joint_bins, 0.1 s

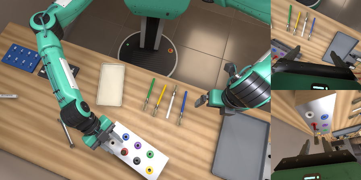R joints 96 25 -92 61 116 -50 -29, 833 -65 192, 38 62 -69, -86 52 0, 42. L joints 118 40 -103 82 -70 99 -139, 645 268 272, 0 0 -100, 0 100 0, 110. Torso joints 564. Camera 819 7 884, -30 -4 -95, -16 99 0

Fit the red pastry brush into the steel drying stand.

133 133 128 133 130 124 130 98 128 128 128 128 128 128 128 255 128
